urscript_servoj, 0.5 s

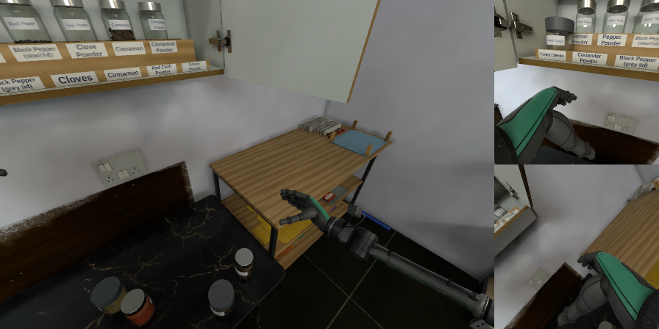R joints 20 55 -51 97 18 13 116, 495 -115 1078, 18 97 -16, 98 -18 1, 96, tips 15 -14 122, 21 108 123, 4 108 125, -13 109 121, -28 106 101. L joints 9 27 45 126 17 -82 50, 408 563 1310, 73 0 -69, -27 -92 -28, 96, tips 16 12 123, 21 -104 125, 4 -106 125, -12 -107 122, -28 -105 102. Torso joints 454. Base. Head 0 36. Camera 88 0 1530, 81 0 -58, 0 -100 0
servoj([0.3547, 0.9527, -0.8888, 1.6962, 0.3222, 0.2272, 2.0243]) # right
rq_move(0) # right
set_thumb([0.015, -0.014, 0.122]) # right
set_index([0.021, 0.108, 0.123]) # right
set_middle([0.004, 0.108, 0.125]) # right
set_ring([-0.013, 0.109, 0.121]) # right
set_little([-0.028, 0.106, 0.101]) # right
servoj([0.1512, 0.4713, 0.7879, 2.2036, 0.2984, -1.4333, 0.8793]) # left
rq_move(0) # left
set_thumb([0.016, 0.012, 0.123]) # left
set_index([0.021, -0.104, 0.125]) # left
set_middle([0.004, -0.106, 0.125]) # left
set_ring([-0.012, -0.107, 0.122]) # left
set_little([-0.028, -0.105, 0.102]) # left
set_torso([0.454])
set_base([0.000, 0.000, 0.0000])
set_head([-0.0009, 0.6196])

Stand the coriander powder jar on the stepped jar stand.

set_middle([0.004, 0.109, 0.125]) # right
servoj([-0.0459, 0.4807, 0.7000, 2.0026, 0.6909, -1.2124, 0.3485]) # left
set_index([0.021, -0.105, 0.125]) # left
set_base([0.000, 0.000, -0.0002])
